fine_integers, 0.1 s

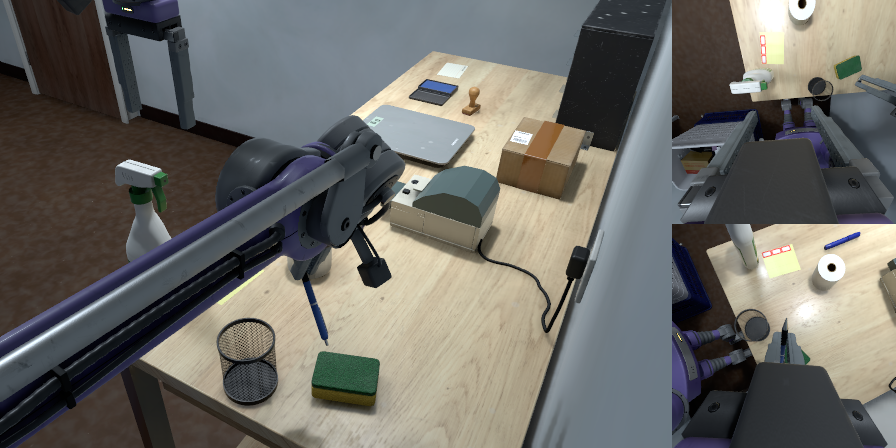R 402 -122 219, 24 40 -88, 87 -49 1, 8. L 403 93 388, 0 0 -100, 0 -100 0, 80. Camera -60 -419 692, 71 39 -59, 49 -87 2
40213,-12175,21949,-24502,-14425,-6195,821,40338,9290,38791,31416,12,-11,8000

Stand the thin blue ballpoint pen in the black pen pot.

38750,-9415,22821,-23380,-13680,-7987,0,40329,9285,38797,31417,12,0,8000
